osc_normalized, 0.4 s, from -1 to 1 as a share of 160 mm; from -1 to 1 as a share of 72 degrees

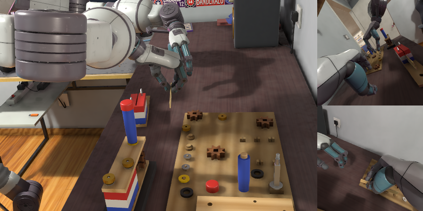R 680 30 130, 10 24 -97, 99 -13 7, 0, tips 21 48 153, 34 67 155, 9 68 154. L 729 206 99, 8 -42 -90, -15 89 -43, 60, tips 21 -18 154, 30 -99 155, 6 -99 154. Base. Camera 666 -1069 634, -2 89 -46, 100 -2 -10

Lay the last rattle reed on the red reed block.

[-0.474, 0.466, 0.115, -0.004, -0.004, 0.018, 1.00, 0.000, 0.000, 0.000, 0.000, 0.000, 0.000, 0.000, 0.000, 0.000, 0.000, 0.000, 0.000, 0.000, 0.000, 0.000, -0.01, 0.000, 0.000, 0.000, 0.000, 0.000, 0.000, 0.000, 0.000, 0.000, 0.000, 0.000, 0.000]
